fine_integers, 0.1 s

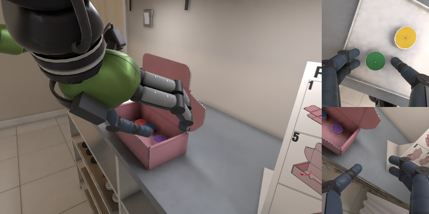R 427 -199 174, 75 -5 -66, 44 -71 55, 50, tips 0 -34 145, 12 33 147, -12 33 146. L 531 459 24, 20 7 -98, 33 -94 0, 57, tips 0 38 145, 12 -37 147, -12 -36 146. Base. Camera 277 -385 313, 56 71 -42, 80 -60 5
42737,-19915,17355,23938,9546,10436,4994,0,-3405,14519,1151,3286,14657,-1152,3313,14619,53138,45870,2364,-30467,-5225,-3258,5726,0,3769,14545,1151,-3693,14675,-1151,-3642,14647,0,0,0

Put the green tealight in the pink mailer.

42732,-19938,17343,23935,9547,10429,5015,0,-3419,14517,1152,3296,14651,-1151,3323,14613,53137,45851,2164,-30468,-5231,-3271,5747,0,3798,14547,1151,-3731,14679,-1151,-3654,14674,0,-6,-1
